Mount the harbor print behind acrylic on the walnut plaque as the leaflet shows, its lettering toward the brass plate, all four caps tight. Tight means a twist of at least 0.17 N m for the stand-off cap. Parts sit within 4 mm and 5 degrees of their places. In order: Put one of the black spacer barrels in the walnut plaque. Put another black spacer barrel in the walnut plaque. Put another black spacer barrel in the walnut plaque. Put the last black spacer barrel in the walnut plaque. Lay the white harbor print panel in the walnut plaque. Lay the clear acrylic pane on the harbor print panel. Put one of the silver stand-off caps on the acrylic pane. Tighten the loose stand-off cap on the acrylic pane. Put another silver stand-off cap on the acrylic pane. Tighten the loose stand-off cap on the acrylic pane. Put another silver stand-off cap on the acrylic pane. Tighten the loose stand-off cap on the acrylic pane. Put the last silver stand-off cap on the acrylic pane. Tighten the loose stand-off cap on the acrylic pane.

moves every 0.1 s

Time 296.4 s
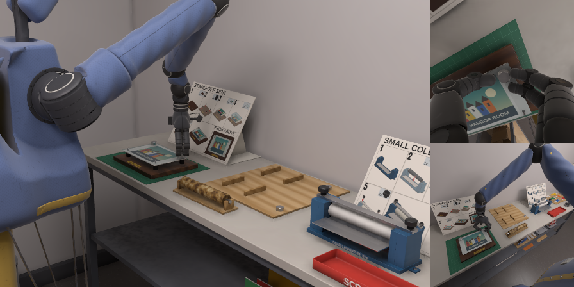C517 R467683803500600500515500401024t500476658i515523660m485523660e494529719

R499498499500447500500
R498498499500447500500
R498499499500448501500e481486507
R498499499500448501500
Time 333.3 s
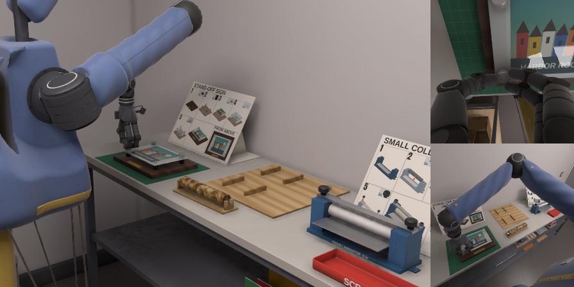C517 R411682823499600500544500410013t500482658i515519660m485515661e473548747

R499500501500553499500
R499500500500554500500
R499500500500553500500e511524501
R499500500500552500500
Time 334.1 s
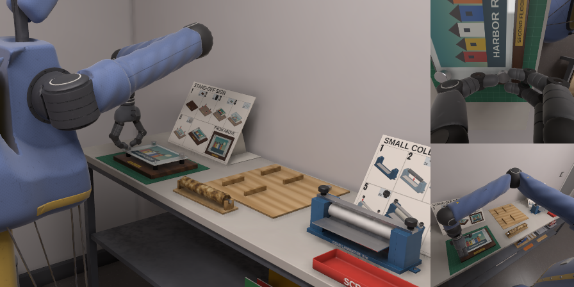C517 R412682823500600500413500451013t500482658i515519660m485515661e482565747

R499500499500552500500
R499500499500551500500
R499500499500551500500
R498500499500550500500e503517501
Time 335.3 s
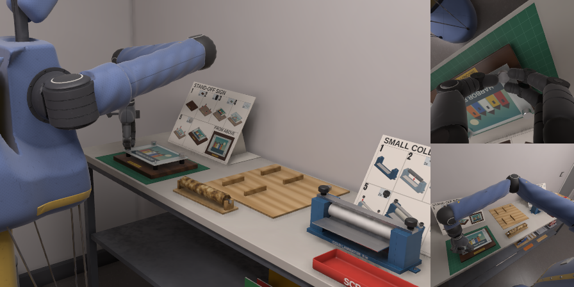C517 R412682822500600500501500600013t500482658i515519660m485515661e485575746

R497499499500528500500t500501500i500499500m500499500e501504500
R497499499500511500500t500499500i500501500m500501500e499494500
Rt500497500i500503500m500503500e496488501
R497499500500494500500t500495500i500504500m500504500e497488500
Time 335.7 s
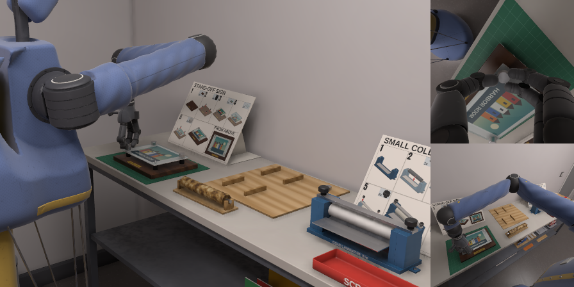C517 R412682822500600500527500596014t500481658i515520660m485516661e485573746

R498499501500476500500t500495500i500505500m500505500
R499499501500458500500i500502500m500504500e495484500
R500499501500450500500i500499500m500504500
R500499500500449500500i500499500m500504500
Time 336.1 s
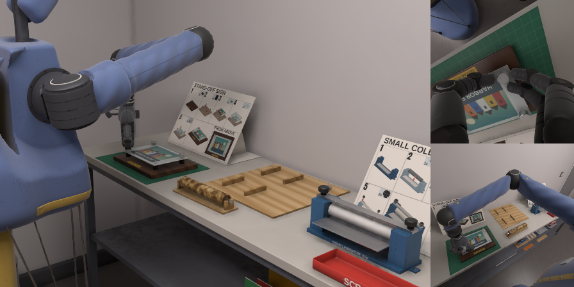C517 R411683822500600500477500597023t500476658i515523660m485520661e482567747

R500499500500449500500e495482499
R500499500500449501500m500501499
R500498501500450500500e493480499
R499499501500452500500
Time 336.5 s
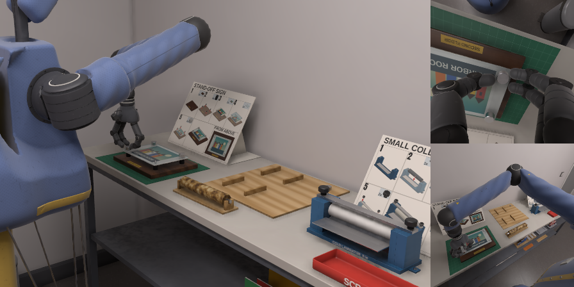C517 R412683823500600500417500555024t500476658i515522660m485523660e479558747

R499498501500455500500
R500499500500456500500e497492499
R499498500500454501500
R499499500500451501500
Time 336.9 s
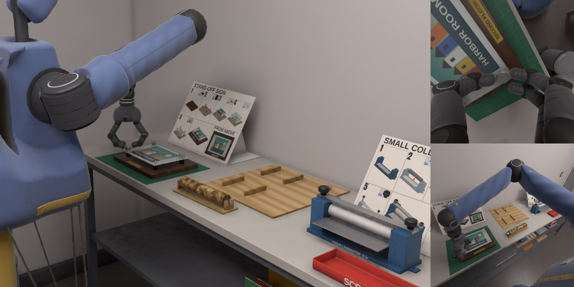C517 R412683823500600500400500500024t500476658i515522660m485522660e476553746

R499498501500449500500e487480501
R498498500500448500500
R497499500500448500500e485478500
R498499500501448500500
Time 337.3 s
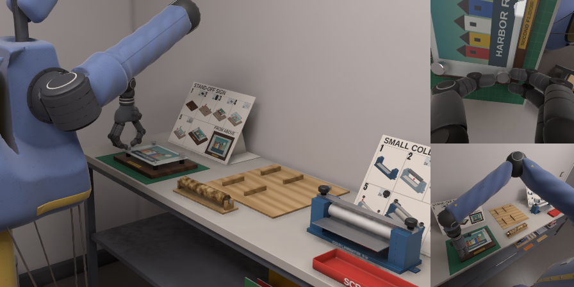C517 R411683823500600500434500425024t500476658i515522660m485522660e470544747

R499498500501448500500e483478500
R498499499500447500500
R498499499500448501500e481480500
R499499499500447501500
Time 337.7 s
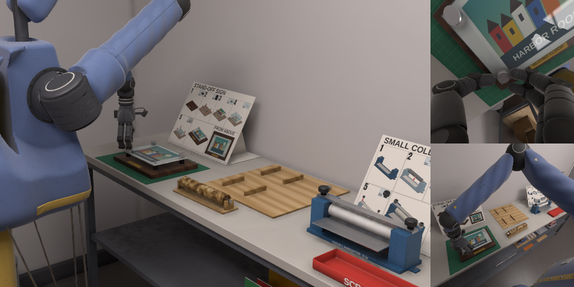C517 R411683824500600500505500400024t500476658i515522660m485522660e462534747

R499498498500446500500
R499498498500449500500
R498498499500453501500e479483500
R499498499500457501500e484488500
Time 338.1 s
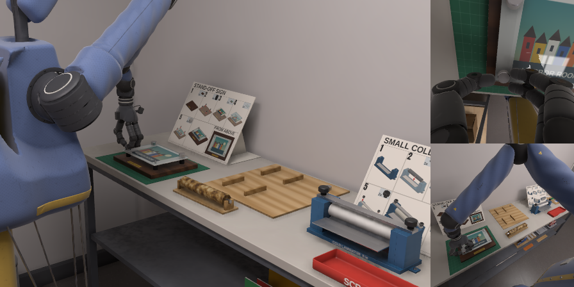C517 R410683823500600500572500431024t500476658i515522660m485522660e452525747

R500499498500459500500e491494500
R500500498500459500500e502502500
R500499499501459500500e506504500
R500498498500458501500e505503500
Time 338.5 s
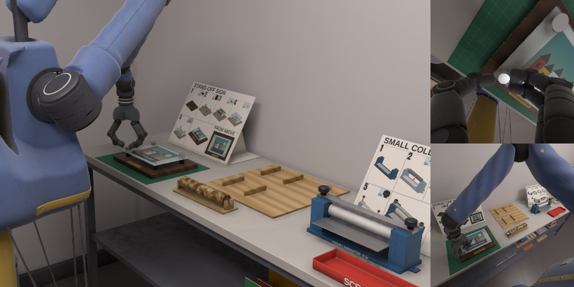C517 R411683823500600500599500485024t500476658i515522660m485522660e450524746

R499499498500458500500e500501500
R499499499500458500500t500504500i500497500m500497500e501502501
R499499499500458500500t500505500i500495500m500495500e500501501
R500498499500459500500t500505500e502502500
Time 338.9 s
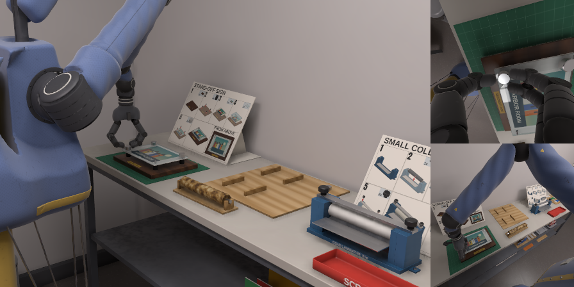C517 R411682823500600500589500545019t500479658i515520660m485520660e450523746

R500499498500462500500t500503500i500495500m500495500
R500499499500476500500t500503500i500495500m500501500
Rt500503500i500501500m500502500
Rt500499499i500499499m500499499
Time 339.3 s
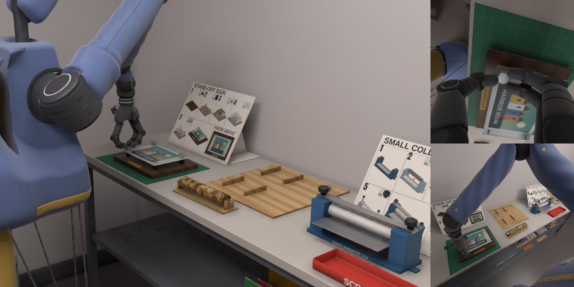C517 R411683822500600500567500574014t500482659i515517661m485519660e448522746

Rt500501498i500498498m500496499
R500499500500504500500t500502498i500496498m500494498
R499499500500522500500t500504498i500496498m500494498
R498499500500543500500t500505498i500495498m500494498
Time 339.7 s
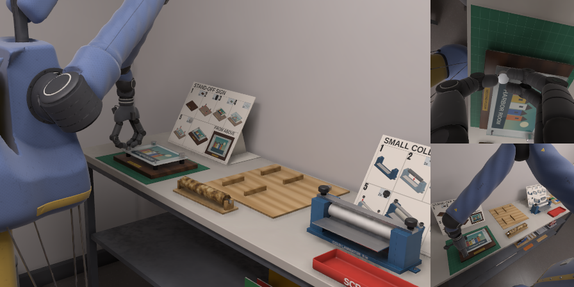C517 R411683823500600500576500565013t500481658i515517660m485518660e450524746

R499499501500553500500t500507496i500494497m500492497
R499499501500556500500t500508495i500493496m500491496
R499499501501555499500t500510494i500492495m500490495
R499499501500554499500t500511494i500491495m500489495
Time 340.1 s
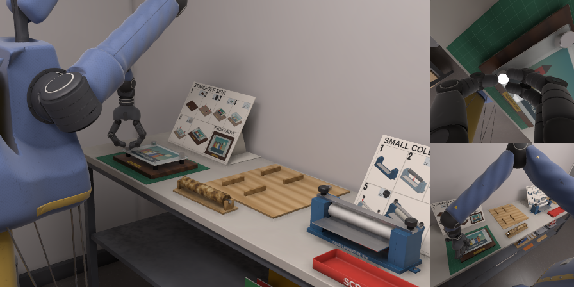C517 R411683823500600500600500491013t500481658i515516660m485517660e461533746

R499499501500552500500t500512493m500489494
R499499501500552500500t500513493i500489494m500487494
R500499501500552499500e516523502
R500499501500553499500
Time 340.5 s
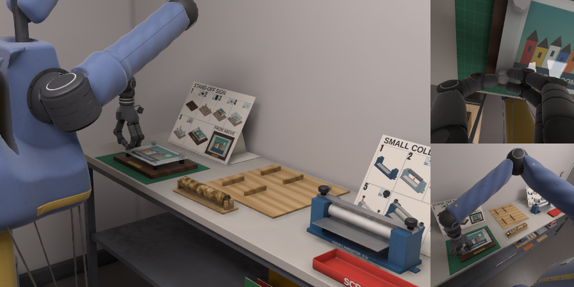C517 R411683823499600500572500431013t500482658i515516660m485518660e470543746

R500500501500553499500
R501500500500552500500e515524500
R501500500500552500500
R501500500500552499500
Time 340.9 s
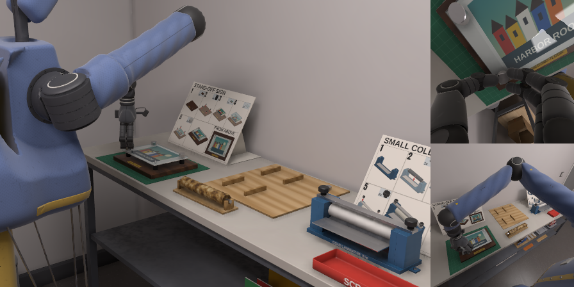C517 R412682823499600500494500400013t500482658i515516660m485518661e476552746

R501500500500552499500
R501500499500551500500e510521500
R500500499500551500500
R500500499500550499500
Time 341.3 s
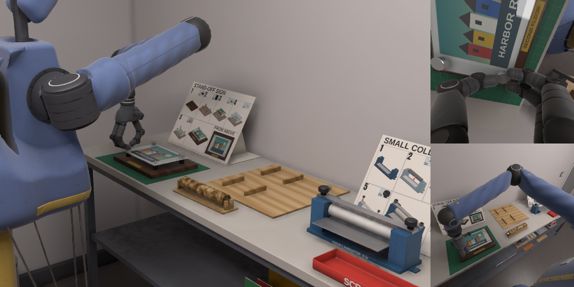C517 R412682823500600500427500432013t500482658i515516660m485518661e481561746

R500500499500550499500
R500500499500550500500
R500500498500550500500e506519500
R500500498500550500500
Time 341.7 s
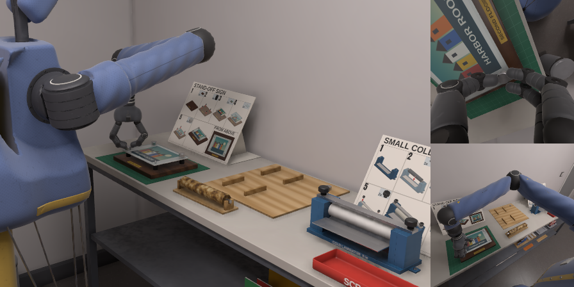C517 R412682823500600500400500499013t500482658i515516660m485518661e484570746

R499500498500550500500
R499500499500548500500
R499500499499545500500e500505501
R499500499499544500500e497493501
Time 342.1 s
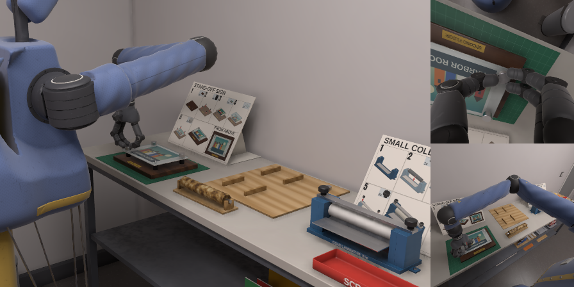C517 R412682822500600500423500564013t500482658i515517660m485518661e485575746

R498500499500544499500
R498500499500544499500e501509501
R498500499500545500500e498497501
R498500499500545500500e500494499
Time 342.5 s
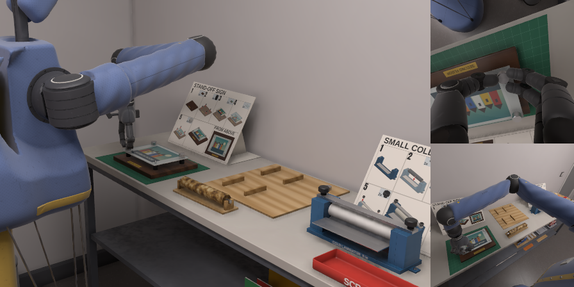C517 R412683822500600500478500598013t500482658i515516660m485518661e485574747

R498500499500544500500t500512493i500489494
R498500499500533500500t500506497i500495497m500493497e502508500
R499500499500516500500t500499500i500501500m500499500e499496500
Rt500498500i500502500m500502500e499490499
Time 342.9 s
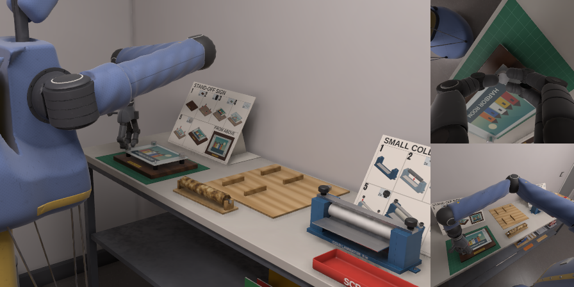C517 R411683822500600500525500597013t500482658i515516660m485518661e484574747

Rt500497500i500503500m500503500e497489500
R499499499500486500500t500495500i500505500m500505500
R500498500500466500500t500495500i500505500e497485499
R501499500500453501500t500497500
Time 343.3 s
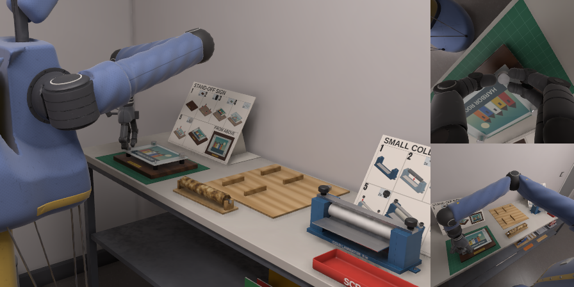C517 R412683822501600500502500600022t500477658i515521660m485522661e483568747

R500499500500450501500e495481499
R500499499500450500500
R500498500500449500500
R500499501500449500500m500500499e492482500
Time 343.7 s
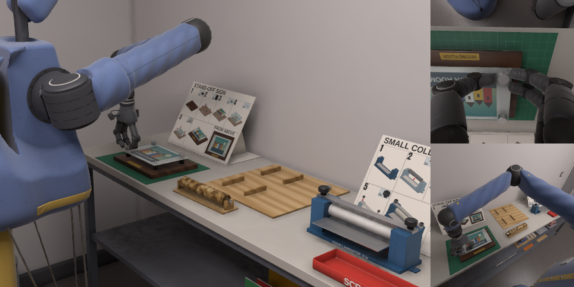C517 R412683822500600500434500575024t500476658i515523660m485523661e480560746

R500499501500451500500
R499498501500455500500e496492500
R500498501500456501500
R500499501500454501500e493487500
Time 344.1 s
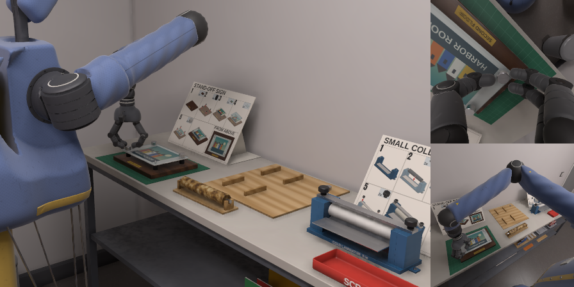C517 R412683823500600500403500523024t500476658i515523660m485523660e478554746

R499499500500451500500
R498499500500448500500
R498499500500448500500e485480501
R498498501501448500500
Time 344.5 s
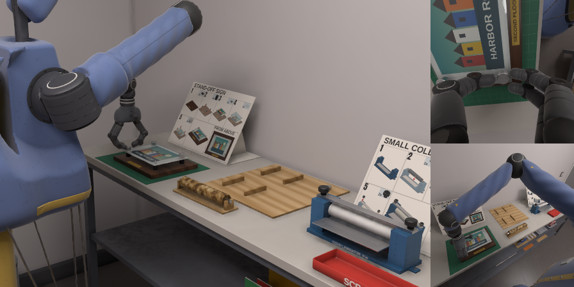C517 R412683823500600500417500444024t500476658i515523660m485523660e472545747

R498498500500448501500e483478500
R498499499500448501500
R498499500500447500500
R499499500501448500500e480480500
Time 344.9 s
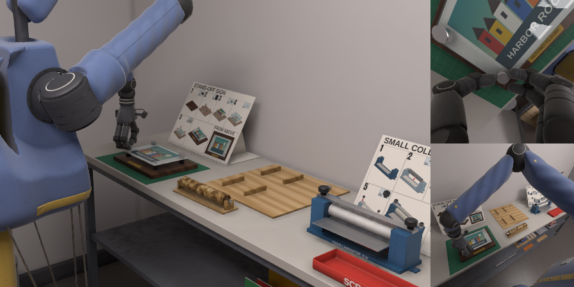C517 R411683823500600500479500402024t500476658i515523660m485523660e464536747

R498498499500447500500
R498498498500446500500
R499498499500447501500e478482500
R499499499500451501500
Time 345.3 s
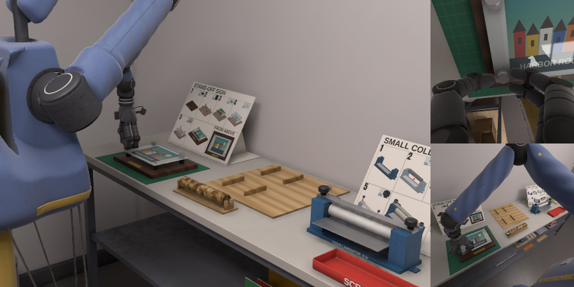C517 R411683823500600500555500416024t500476658i515523660m485523660e453526747

R499499499500456501500e488491500
R499499498500458500500e503502500
R501499498501459500500
R500499498500459500500e504503500
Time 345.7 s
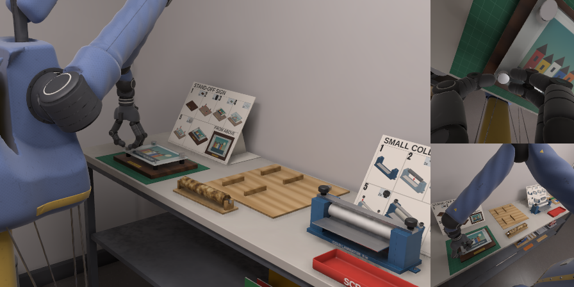C517 R411683823500600500594500465024t500476658i515523660m485523660e450524746

R499499498500458500500
R499499498500458500500e503503501
R499498498500459500500e501501501
R500499499500459500500t500505500i500495499m500495500e497499501
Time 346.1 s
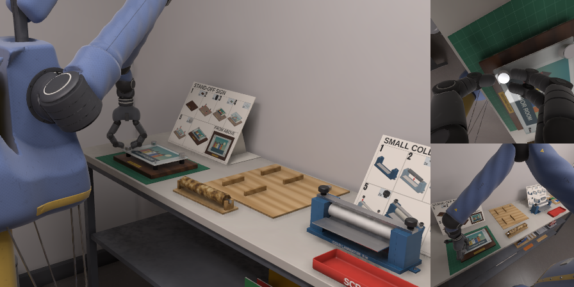C517 R411683822500600500597500526024t500476658i515523660m485523660e450523746

R501499499500459500500e498500501
R500499499500459500500i500495500e505504500
R500498499500469500500t500503500i500495500m500495500e509507500
R499499499500485500500t500503500i500495500m500495500
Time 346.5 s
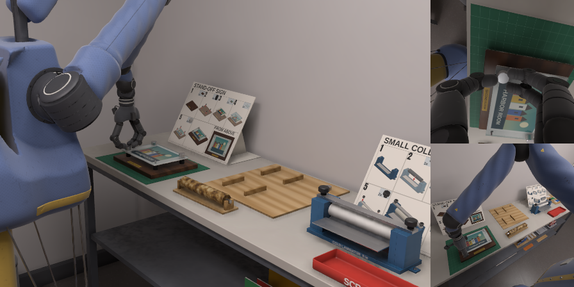C517 R411683822500600500568500573014t500481658i515518660m485517660e451524746

Rt500498500i500499500m500495500
Rm500495500
Rm500495500
Rt500504499i500497499m500498499
Rt500509496i500493497m500494496
Rt500514493i500489494m500490493
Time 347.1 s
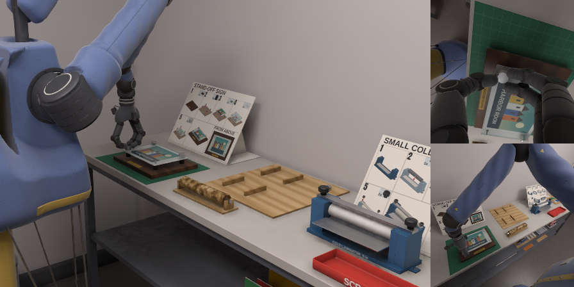C517 R411683822500600500566500575012t500481658i515517660m485514661e451524746

Ri500488493m500489493
R499499499500514500500t500514492i500487493m500488493
R498500500500535500500
R498500500500549500500
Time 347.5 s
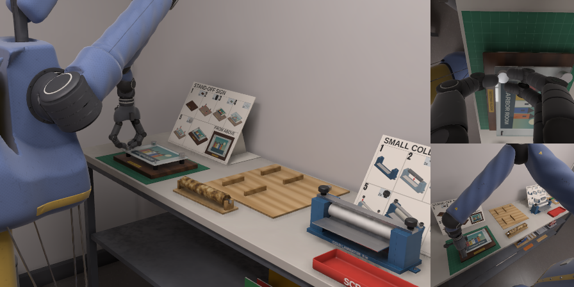C517 R411683822500600500586500551012t500482658i515517660m485514661e454526746

R498500500500553500500t500513493
R498500500500554500500
R498500500500554500500
R499500501500555500500
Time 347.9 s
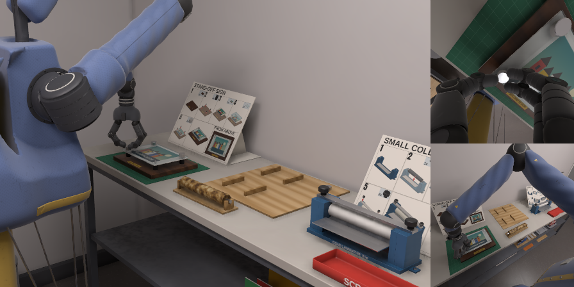C517 R411683823500600500597500475011t500482658i515517660m485514661e465536746

R499500501500554500500e518524502
R499500501500554500500
R499500501500553499500
R499500501500553500500
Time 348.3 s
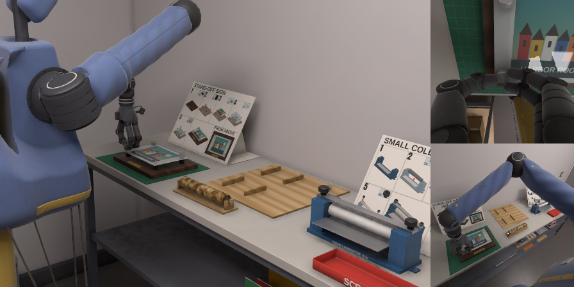C517 R411683823500600500551500414011t500482658i515517661m485514661e472546747

R500500500500553500500
R500500500500552500500e512524501
R500500500500551500500
R500500500500551500500
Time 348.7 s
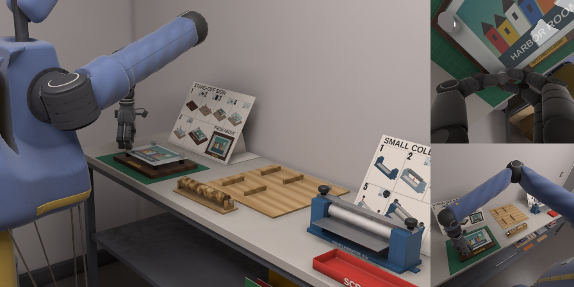C517 R411683823500600500477500403011t500482658i515517660m485514661e478555746

R500500500500550500500
R500500499500543499500e506517501
R500500499500536499500e503510501
R500500499500532500500e499498500
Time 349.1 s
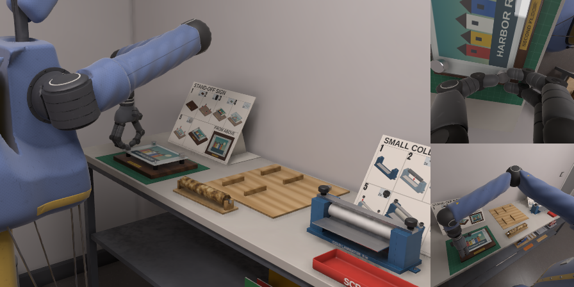C517 R412683823500600500426500433011t500482658i515517660m485514661e481562747

R500500499500531500500e499498500
R500500499500531500500
R500500499500532500500e500500500
R500500499500531500500e496493501
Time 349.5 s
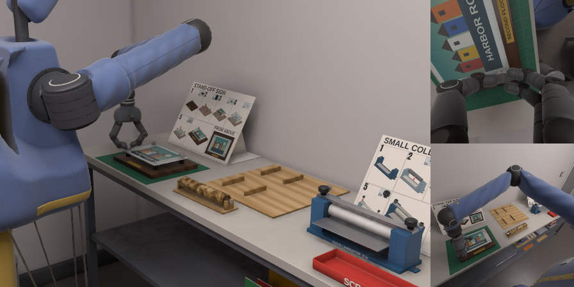C517 R412683823500600500404500474011t500482658i515517661m485514661e481561746

R499500499500531499500
R499500499500531500500
R499500499500532500500e500502500
R499500499500532500500e497494500
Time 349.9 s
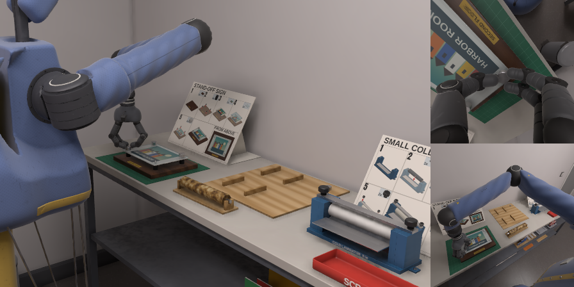C517 R412683823500600500402500519011t500482658i515517660m485514661e481561746

R499500499500531499500
R499500499500532500500e503509501
R499500499500531500500e501503500
R499500499500524500500e497494500
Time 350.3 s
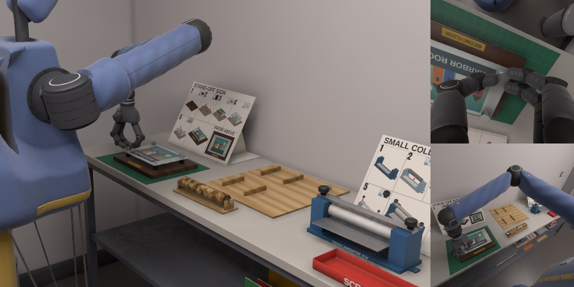C517 R412683823500600500417500555011t500482658i515517660m485514661e481561746

R499499500500495500500e501503500
hold
hold
hold
hold
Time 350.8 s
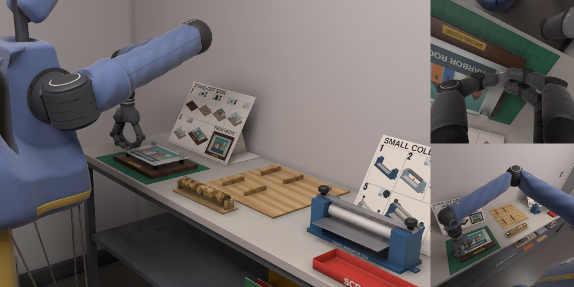C517 R412683823500600500415500552011t500482658i515517661m485514661e481562746

R499499500500500500500t500510494i500490495m500491495
Rt500504498i500496498m500497498
Rt500499500i500501500m500501500
Rt500498500i500502500m500502500
Rt500496500i500504500m500504500
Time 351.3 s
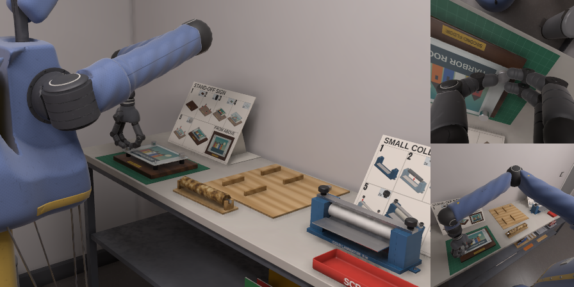C517 R412683823500600500415499553012t500481658i515517660m485515661e481562746

R499498500500499500500t500495500i500505500m500505500
Rt500490502i500506500m500509500
R500498499t500490502
Rt500491501
